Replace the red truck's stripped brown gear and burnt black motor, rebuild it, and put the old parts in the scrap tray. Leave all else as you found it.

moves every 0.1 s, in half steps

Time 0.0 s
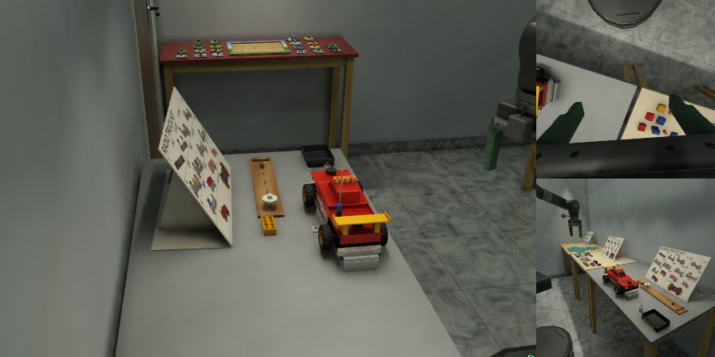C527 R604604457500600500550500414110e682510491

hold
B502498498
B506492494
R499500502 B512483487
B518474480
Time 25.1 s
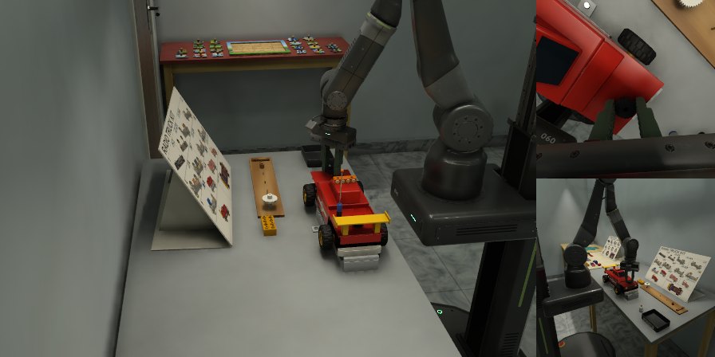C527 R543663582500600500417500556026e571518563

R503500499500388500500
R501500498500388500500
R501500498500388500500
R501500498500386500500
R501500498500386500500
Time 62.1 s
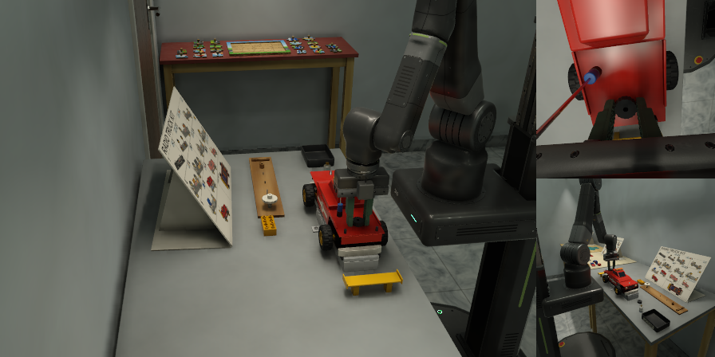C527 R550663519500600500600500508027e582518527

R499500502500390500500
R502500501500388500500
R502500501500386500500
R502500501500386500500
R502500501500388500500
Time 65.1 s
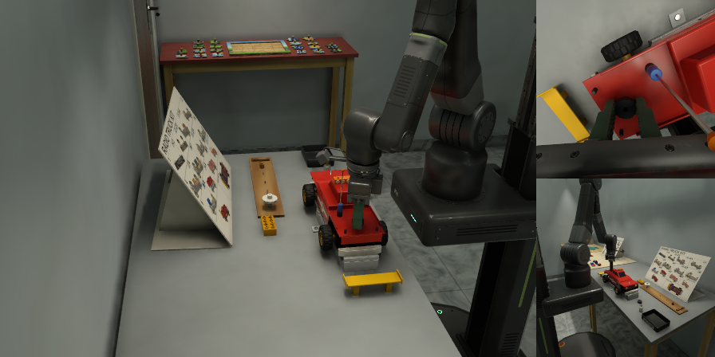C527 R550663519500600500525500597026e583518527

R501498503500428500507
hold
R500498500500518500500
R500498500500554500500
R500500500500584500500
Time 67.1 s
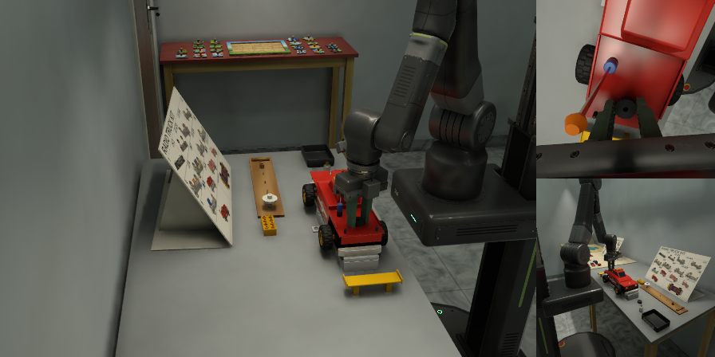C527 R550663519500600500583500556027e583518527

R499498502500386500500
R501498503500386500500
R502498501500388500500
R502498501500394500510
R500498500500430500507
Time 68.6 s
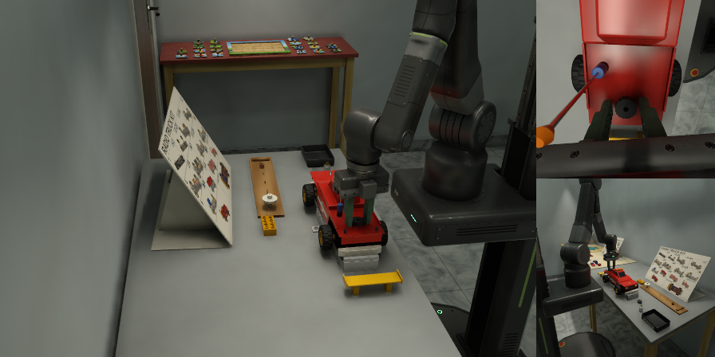C527 R550663519500600500599500515034e583518527

R502500501500606500488
R502500501500570500500
R502498501500532500500
hold
hold
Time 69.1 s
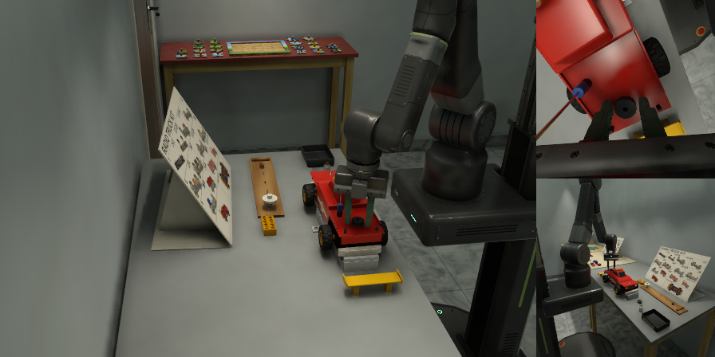C527 R550663519500600500596500472034e583518527

R499500502
hold
hold
hold
hold
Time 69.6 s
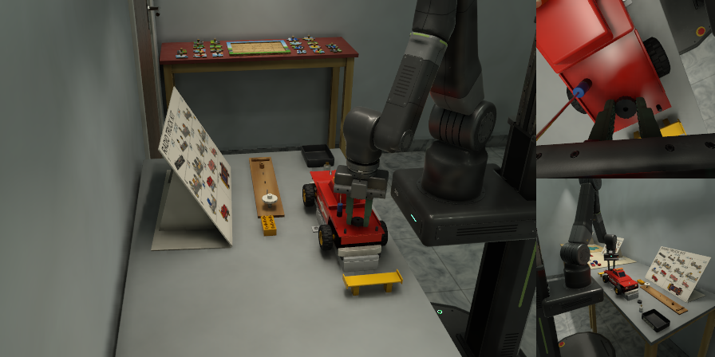C527 R550663519500600500596500472026e583518527

R500500500499474502500
R500500500500444500500
R499500502500416500500
R499500502500398500500
R501500503500388500500
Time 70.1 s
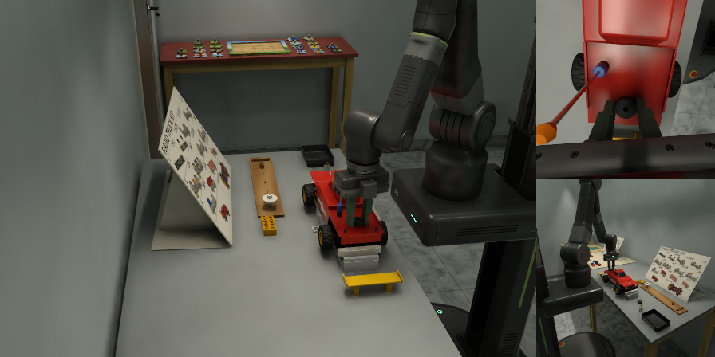C527 R550663519500600500593500538026e583518527

R502500501500386500500
R502500501500388500500
R502500501498388499500
R501500503498388499500
R501500503500394500510
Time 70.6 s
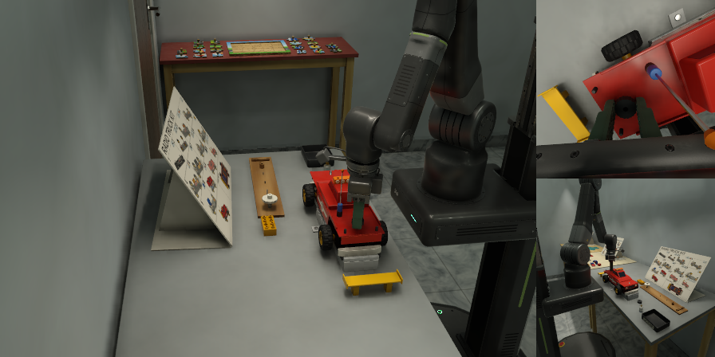C527 R550663519500600500515500599026e583518528

R501500503500430500507
R502500501500472500500
R502500501500518500500
R500500500500552500500
R499500502500582500500
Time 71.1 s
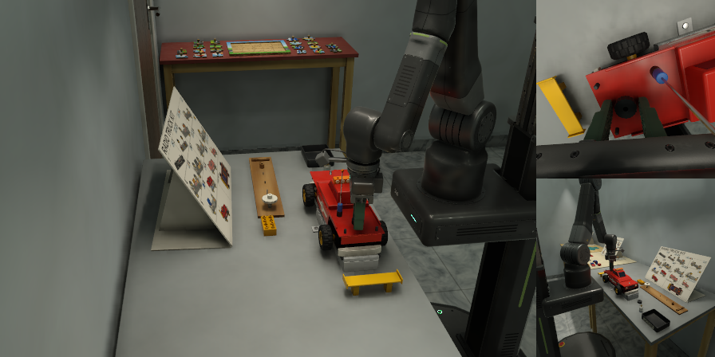C527 R550663519500600500519500598033e583518528

R499498502500602500500
R500498500500612500500
R500500500500614500500
R502500501500612500500
R501500503500612500500
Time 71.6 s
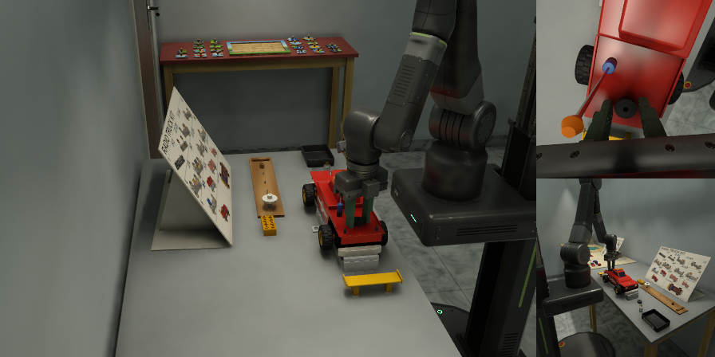C527 R550663519500600500594500535033e583518528

R501498503500612500500
R500498500500606500488
R500500500500570500500
hold
R502500501500482500500
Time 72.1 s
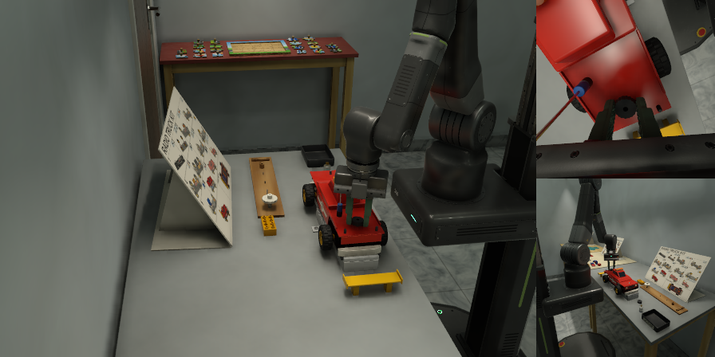C527 R550663519500600500597500476027e583518528

R502500501500448500500
R502500501500418500500
R501500503500398500500
R501500503500388500500
R501500503500388500500
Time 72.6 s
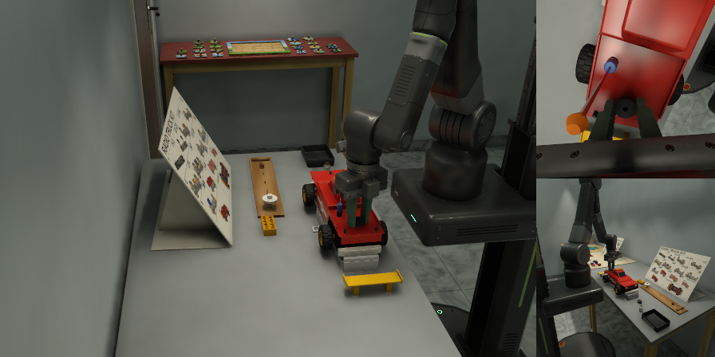C527 R550663519500600500583500556026e583518528

R501500503500388500500
R502500501500388500500
R502500501500386500500
R500500500500394500510
R499500502500430500507
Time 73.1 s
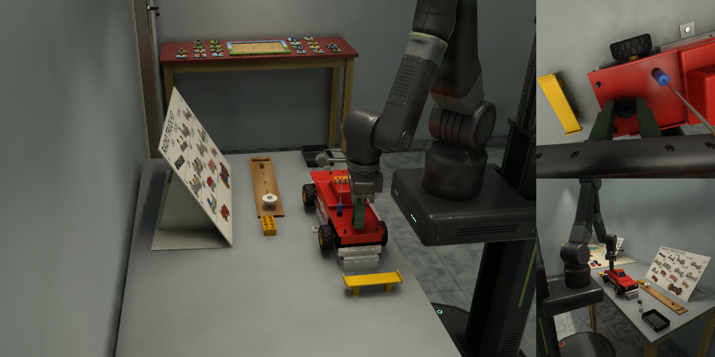C527 R550663519500600500499500600028e583518528

hold
R502500501500518500500
R502498501500552500500
R500498500500582500500
R500498500500602500500
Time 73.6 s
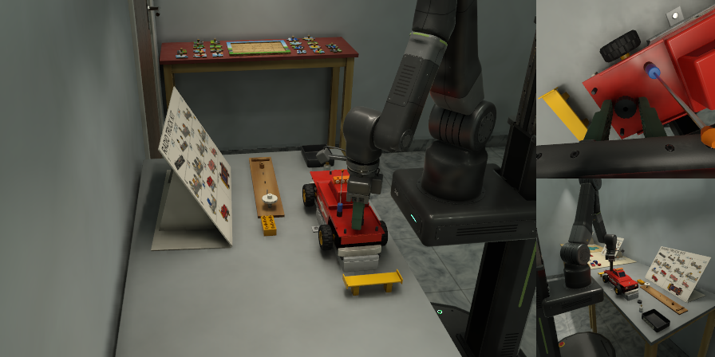C527 R550663519500600500537500593033e583518528

R500500500500612500500
R501500503500612500500
R501500503500612500500
R502498501500612500500
R500498500500614500500
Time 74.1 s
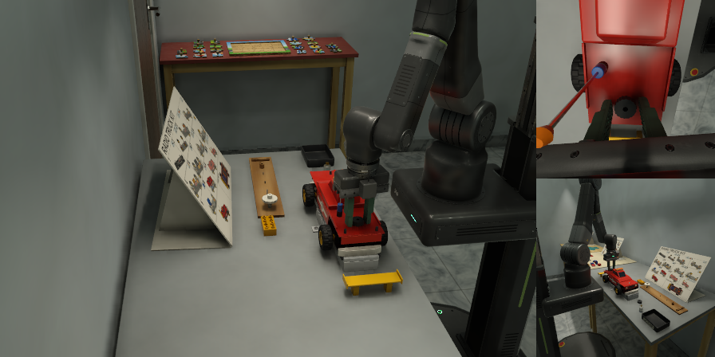C527 R550663519500600500597500526033e583518528

R500500500500606500488
R499500502500570500500
hold
R502500501500482500500
R502500501500448500500
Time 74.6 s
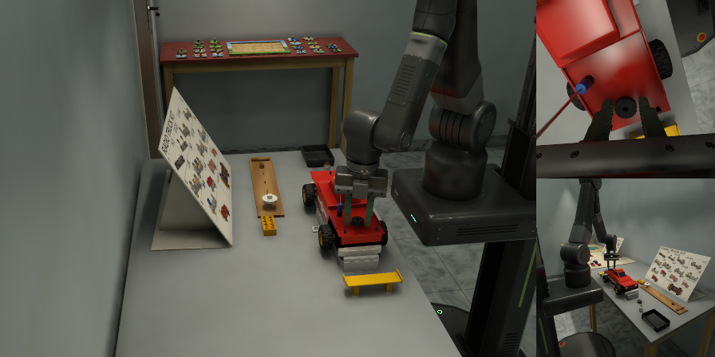C527 R550663519500600500599500485033e583518528

R502500501500418500500
R501498503500398500500
R500498500500388500500
R500498500500388500500
R500498500500388500500
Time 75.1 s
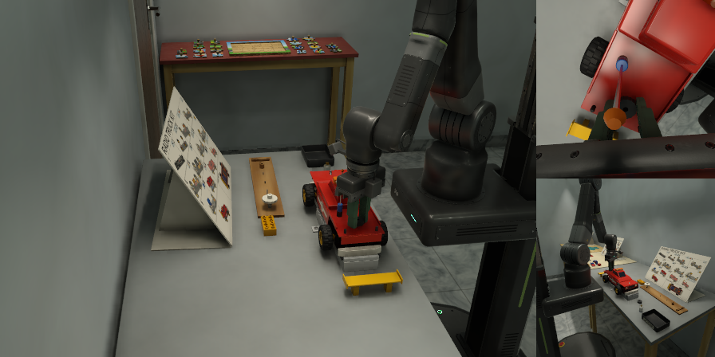C527 R550663519500600500570500572026e583518528

R502498501500388500500
R501498503500386500500
R501498503500394500510
R499498502500430500507
hold
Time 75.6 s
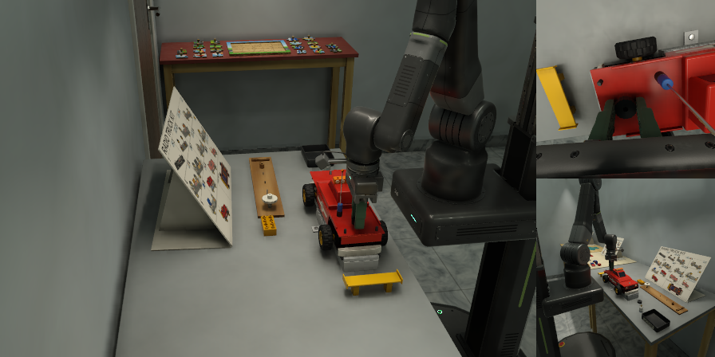C527 R550663519500600500494500600026e583518528

R502498501500518500500
R502498501500552500500
R502500501500582500500
R499500502500602500500
R499500502500612500500
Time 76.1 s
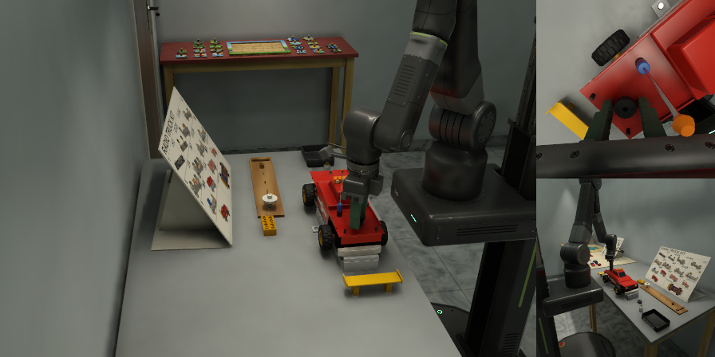C527 R550663519500600500555500583033e583518528

R500500500500614500500
R502500501500612500500
R502498501500612500500
R501498503500612500500
R500500500500606500488
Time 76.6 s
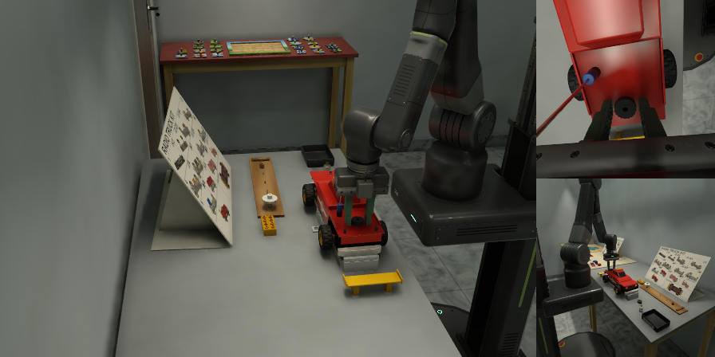C527 R550663519500600500600500495033e583518528

R500500500500570500500
R502500501500532500500
R501498503
hold
hold
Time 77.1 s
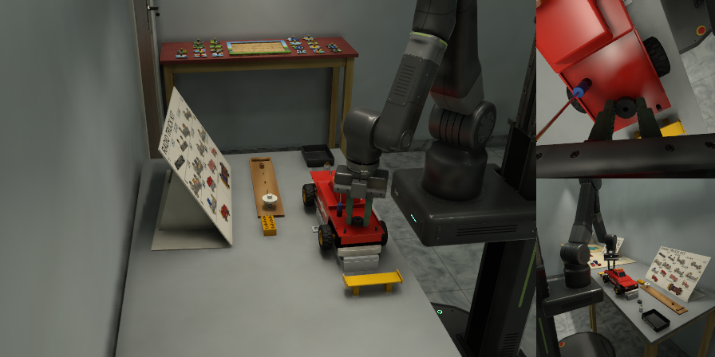C527 R550663519500600500596500472027e583518528

hold
hold
R502498501500474500500
R502498501500444500500
R502498501500416500500
R499498502500398500500
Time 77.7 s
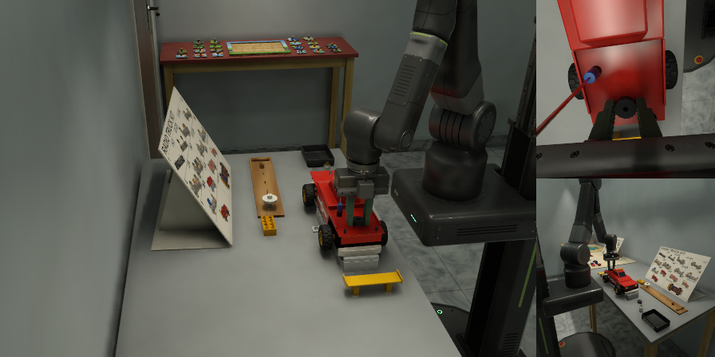C527 R550663519500600500598500518027e583518528

R499498502500388500500
R502498501500386500500
R502498501500388500500
R502498501500388500500
R499498502500388500500
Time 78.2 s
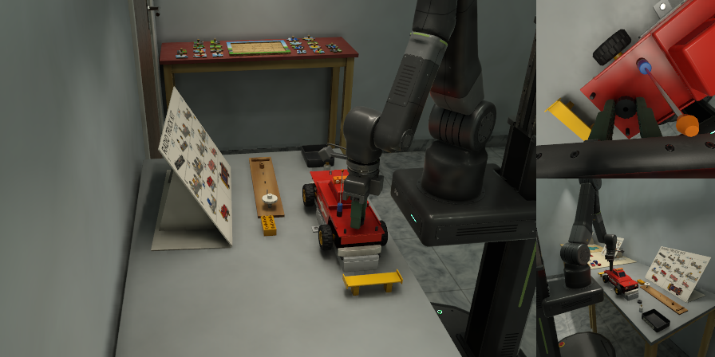C527 R550663519500600500535500594027e583518528

R499498502500394500510
R500498500500430500507
R502498501500472500500
R502498501500518500500
R501500503500552500500
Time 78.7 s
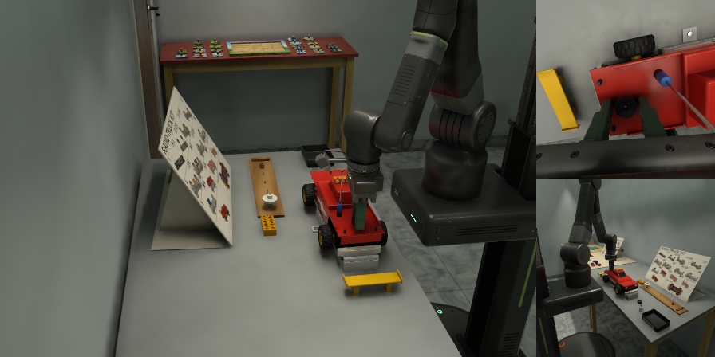C527 R550662519500600500505500600034e583518528

R499500502500582500500
R500500500500602500500
R502500501500612500500
R502500501500614500500
R499498502500612500500
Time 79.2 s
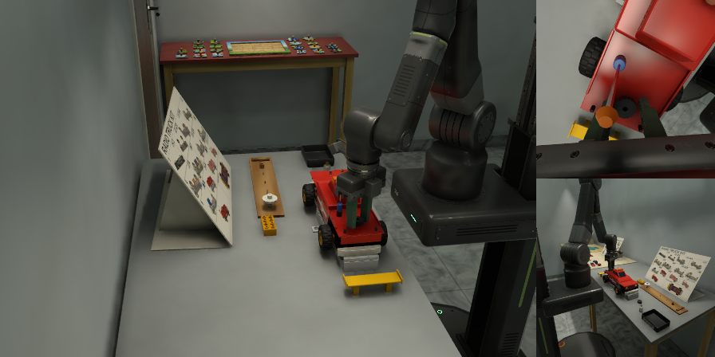C527 R550663519500600500585500553034e583518528

R499498502500612500500
R502500501500612500500
R502500501500606500488
R502500501500570500500
hold
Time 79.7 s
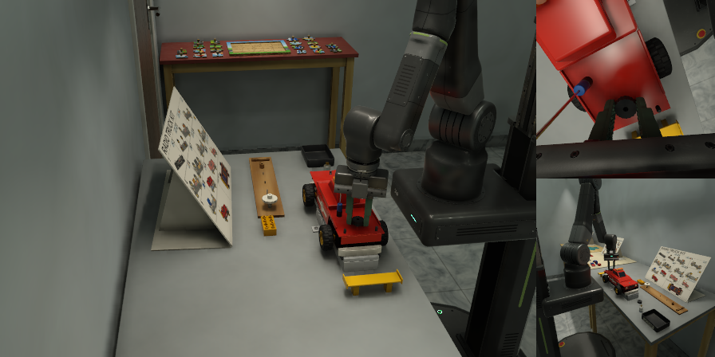C527 R550663519500600500597500474026e583518528

R502500501500482500500
R502500501500448500500
R501498503500418500500
R499498502500398500500
R499498502500388500500
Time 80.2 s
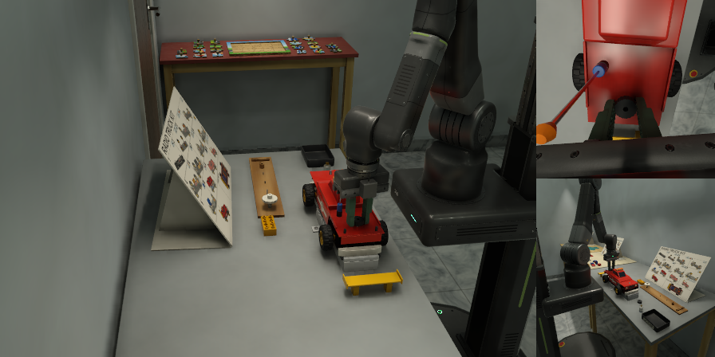C527 R550663519500600500596500528026e583518528

R500498500500386500500
R502498501500388500500
R502498501500388500500
R502498501500388500500
R500498500500394500500
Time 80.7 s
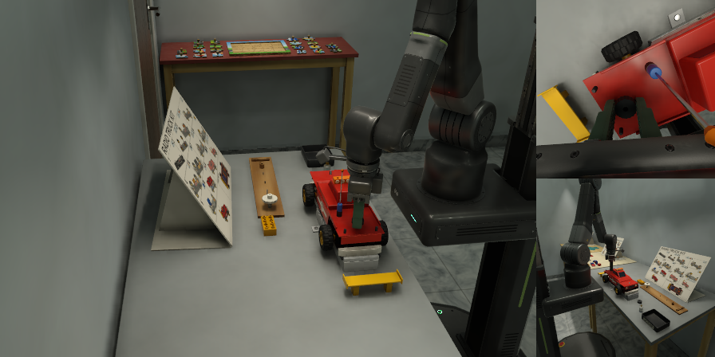C527 R550662519500600500515500599026e583518528

R499494502500430500500
R499490502500468500500
R502492501
R502496501
hold
hold
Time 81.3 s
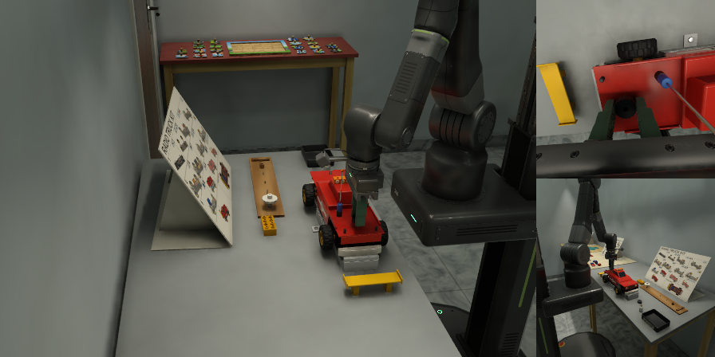C527 R550661519500600500492500600026e584517529

R500478500
R499454497500504500500
R497446483499526502500
R493458465500552500500
R485488448500574500500
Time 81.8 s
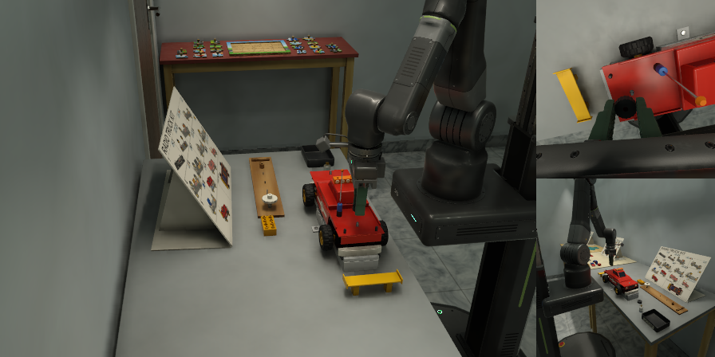C527 R549652515500600500511500599026e592514535

R484516438500588500500
R483532434498594499500
R483536434498594499500
R483536434500596500500
R483536434499596502500
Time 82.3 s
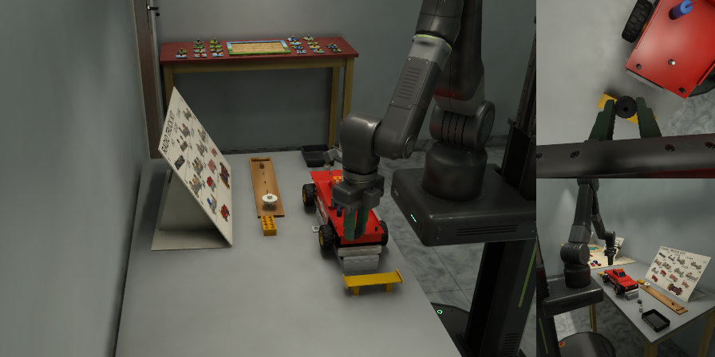C527 R545659498500600501582499558026e584520521

R483536434499594502500
R485536435498594499500
R485536435498596499500
R484538437499594502500
R484552441499588502500
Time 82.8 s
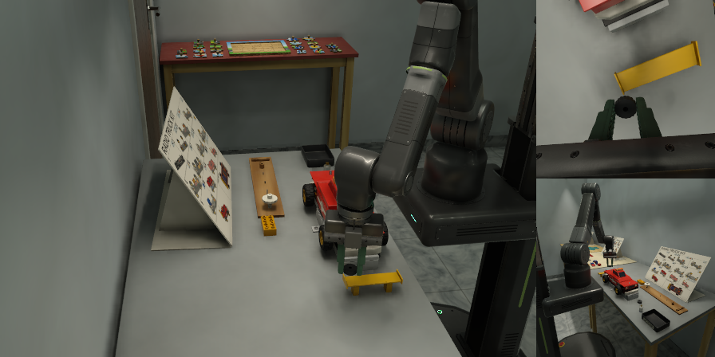C527 R540669480500600500597500475026e578530505

R487564449500576500500
R492562467498552499500
R495548482497528501500
R498532495499512502500
R501522498500504500516
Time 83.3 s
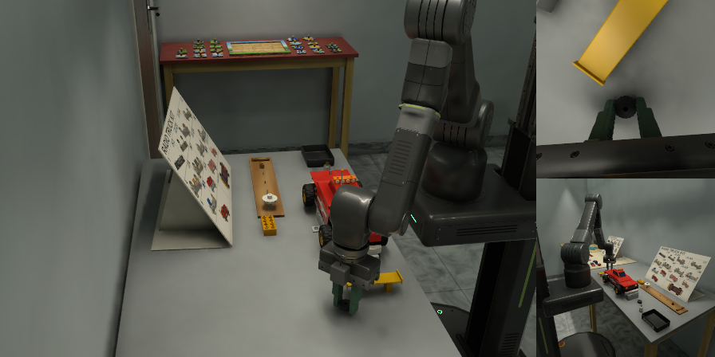C527 R538683471500600500578500438026e572541493

R502510501
R501504503
hold
hold
hold
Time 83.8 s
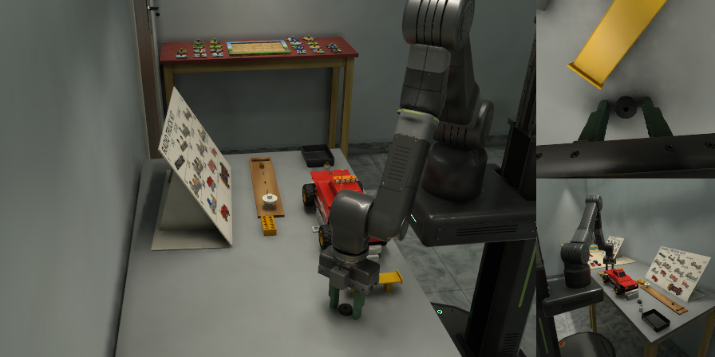C527 R538685471500600500578500437042e571543492

R501474503500502500500
R503446508500506500500
R506424525500522500500
R507414546500540500530
R508412569500560500500
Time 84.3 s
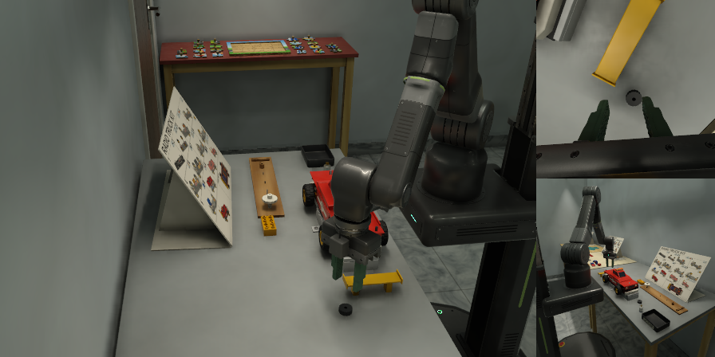C527 R539671476500600500567500426042e577532503

R511416586500576500500
R512420593500584500500
R511420595500586500500
R511420595502584501500
R513420596502584501500
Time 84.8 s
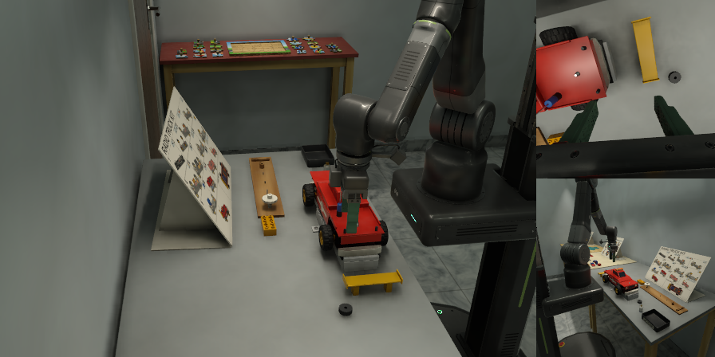C527 R542647502500600500491500400072e589516529

R514420594501584498500
R511422595501586498500
R510432597500588500500
R511444599502588501500
R513470600503590499500
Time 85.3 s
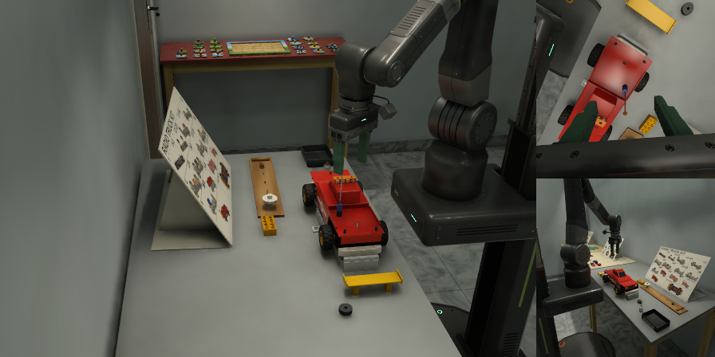C527 R545629528500600499422499438072e607509552

R511500599503590499500
R509544582501576498500
R506576561500556500500
R504580538502534501500
R501562521502518501500
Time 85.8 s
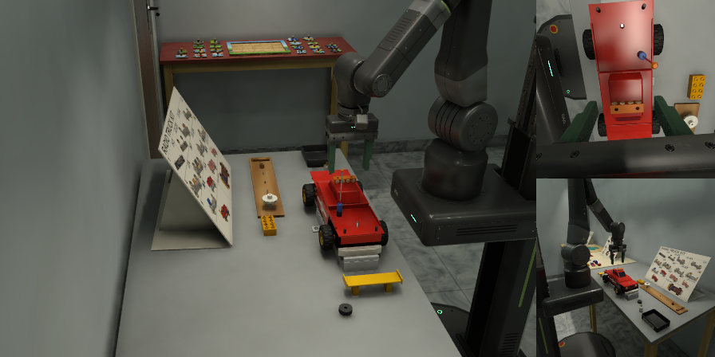C527 R547642544500600499401500485072e602509552

R500534509
R501512503
hold
hold
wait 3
R498500499
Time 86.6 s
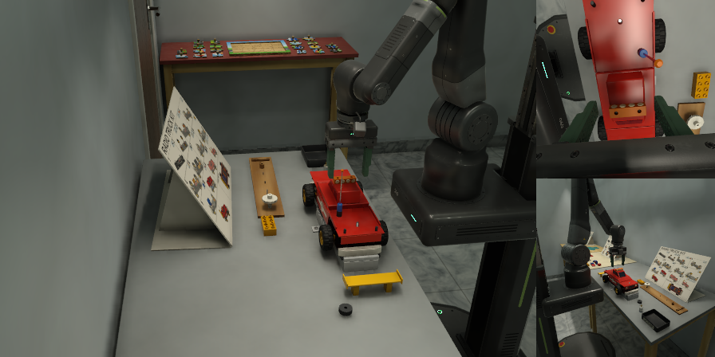C527 R547646545500600500401500488072e598510550

hold
hold
hold
R501520498
R502540496
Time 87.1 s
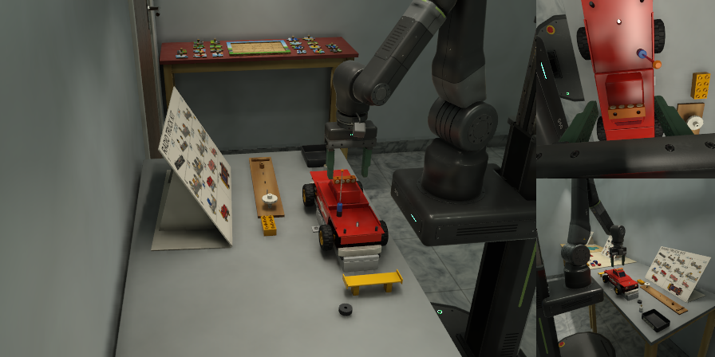C527 R547648545500600500401500488072e596511549

R499548497
R500544500
R502534501
R502524501500500500471
R502512501
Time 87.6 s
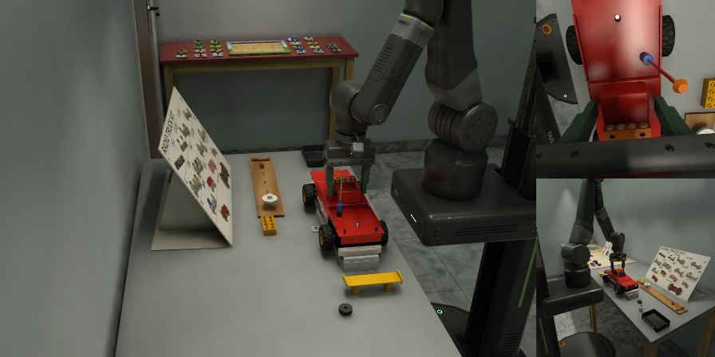C527 R547658544500600500401500488072e583514543

R500506500
hold
hold
hold
hold
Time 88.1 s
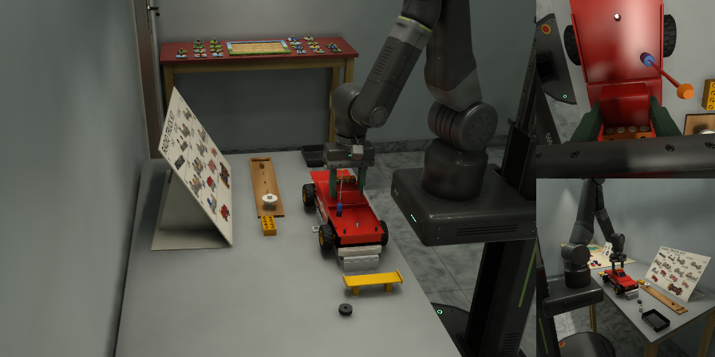C527 R547659544500600500401500488055e582515543

hold
hold
hold
R502498501
hold
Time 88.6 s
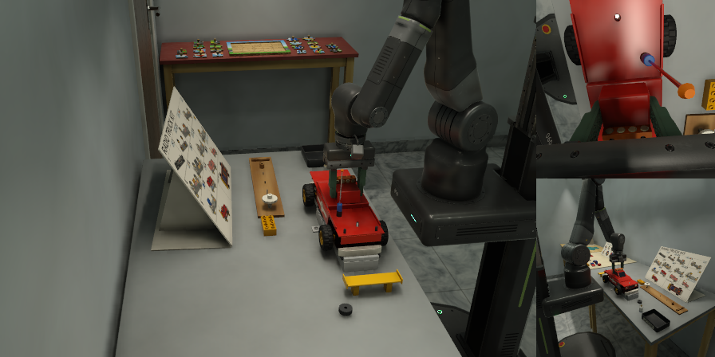C527 R547659544500600500401500488055e582515543

hold
hold
R502480501
R502458501
R502438501
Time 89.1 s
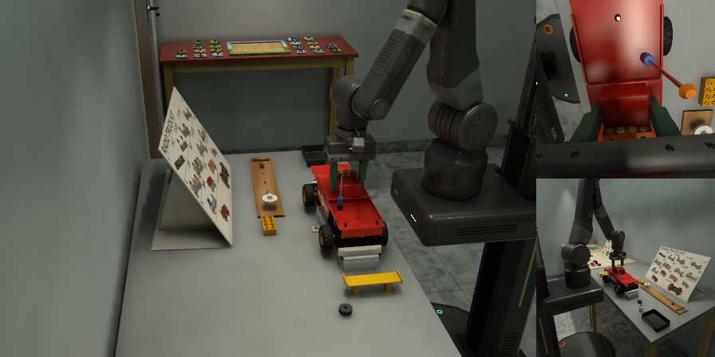C527 R547653544500600500401500488055e587513545

R500426500
R500412500
R497406496
R482430473
R464464447
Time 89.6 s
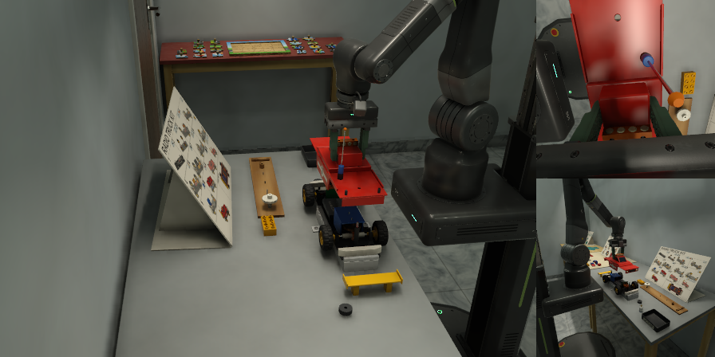C527 R546634542500600499401500488055e609509555

R449500426
R445522417
R444532414
R443532416
R443532416
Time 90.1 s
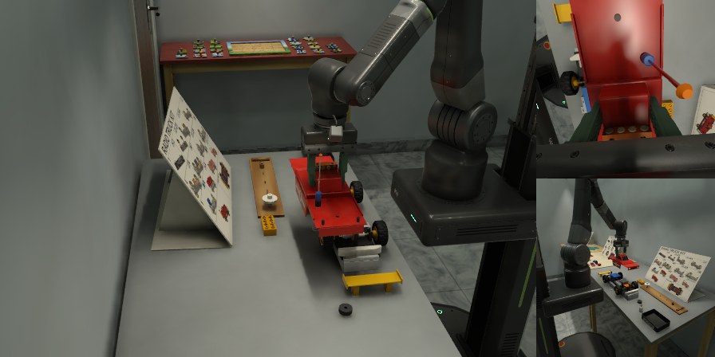C527 R530639519501600500401501488055e591512542

R445534417
R445534417
R446534420
R451548427
R459564438
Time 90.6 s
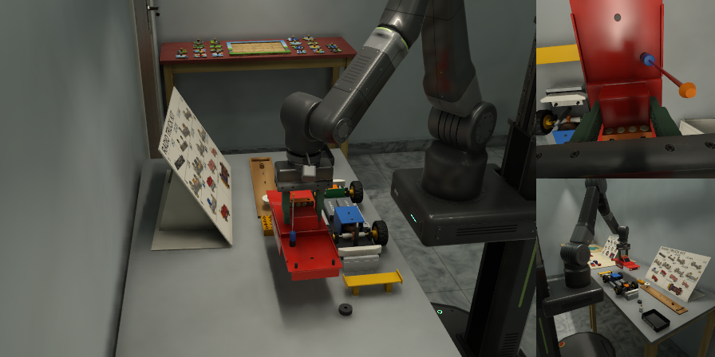C527 R517648500500600500401501488055e574522525

R467578450
R474582463
R485570477
R493552488
R497534496
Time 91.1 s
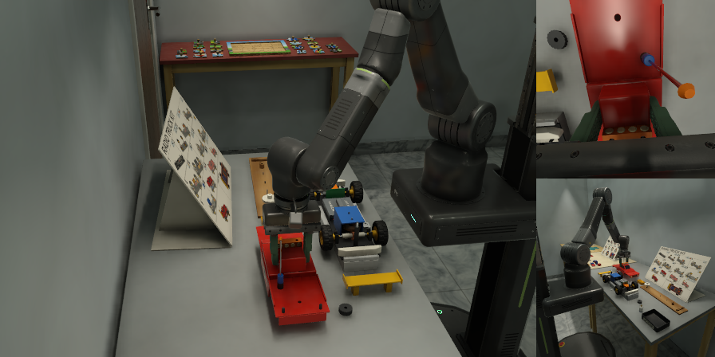C527 R511667490500600500401500488055e562534512

R500522500500500500517
R502510501
R502502501
hold
R501500503
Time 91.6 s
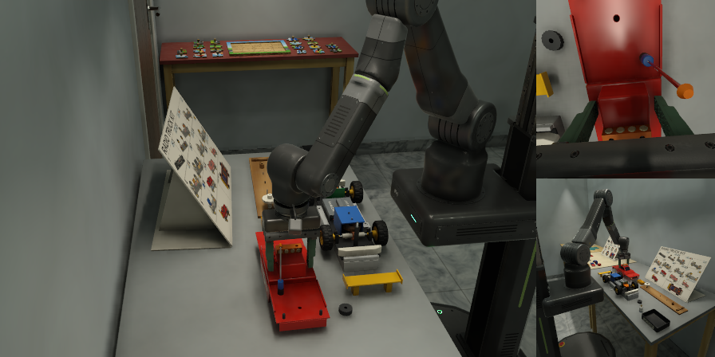C527 R511671490501600500401501488072e560536511

hold
hold
hold
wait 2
R503496504
hold
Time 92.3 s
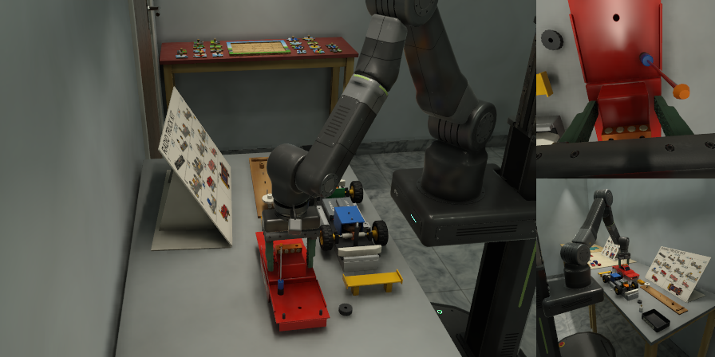C527 R511671490501600500401501488072e560536511

hold
hold
R502474501
R504448502
R505424507
R513420515
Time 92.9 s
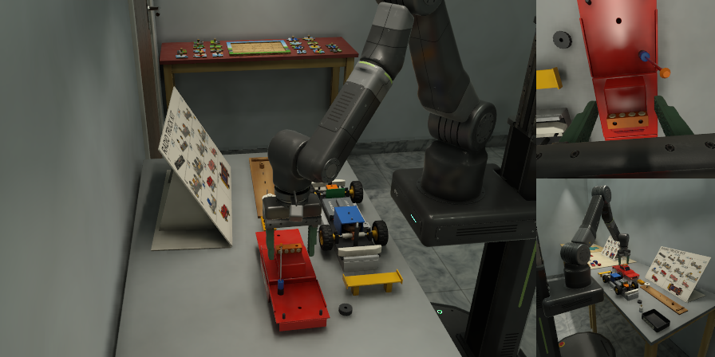C527 R511661490500600500401500488072e565531515

R532444540
R553476564
R562498577
R564504578
R566508579
